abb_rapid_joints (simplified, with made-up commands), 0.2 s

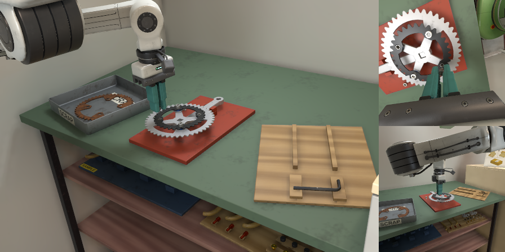R joints -93 76 96 121 -75 -92 -122, 623 180 100, 0 0 -100, -100 -6 0, 11. Torso joints 524. Base. Camera 131 -680 575, 49 72 -48, 80 -60 -9
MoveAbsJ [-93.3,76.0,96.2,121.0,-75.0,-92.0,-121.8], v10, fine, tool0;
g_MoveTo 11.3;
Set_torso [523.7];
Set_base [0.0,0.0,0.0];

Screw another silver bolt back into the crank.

MoveAbsJ [-93.4,76.0,96.1,121.0,-75.2,-92.1,-121.8], v10, fine, tool0;
g_MoveTo 0.0;
Set_base [0.0,-0.1,0.0];
